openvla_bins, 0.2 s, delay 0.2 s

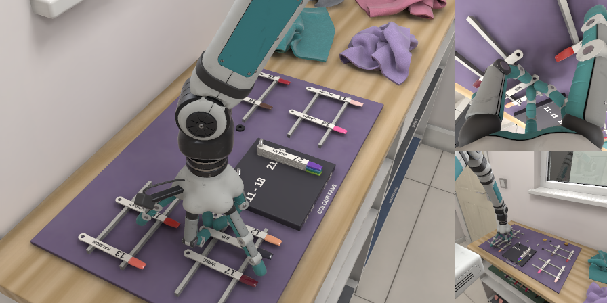R -30 129 884, 0 75 66, 46 -59 66, 12, tips 0 -13 133, 105 -34 135, 7 11 132, -9 13 131, -106 -34 135. Base. Camera 713, 1 -74 -67

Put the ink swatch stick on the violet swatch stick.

140 104 137 123 127 129 0 128 128 128 128 128 128 128 128 128 128 128 128 130 128 130 128 128 128
